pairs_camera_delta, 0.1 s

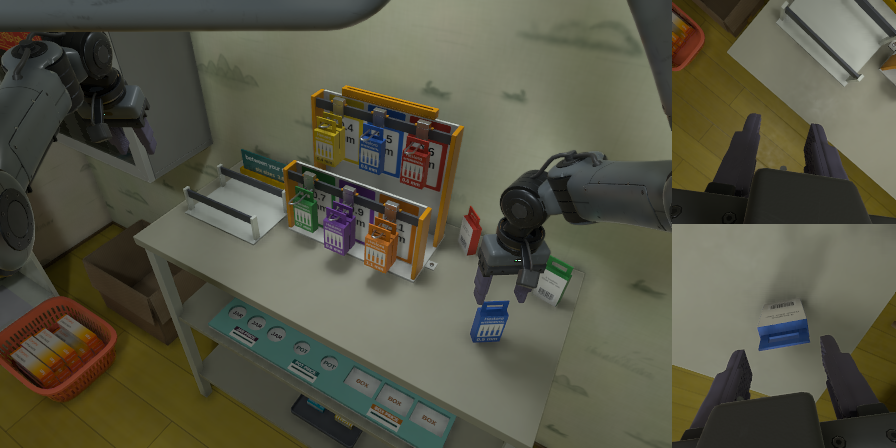R 287 122 808, 1 76 65, 100 -4 3, 62. L -362 -144 837, 2 49 87, 100 0 -2, 40. Base. Camera 753, -1 -76 -65

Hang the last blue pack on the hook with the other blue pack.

R: position x=+0 y=+6 z=+5 rotation rx=+0.0 ry=+0.1 rz=+0.0 | L: position x=+0 y=+0 z=+0 | base forward=+0 left=+0 turn_left=+0.0
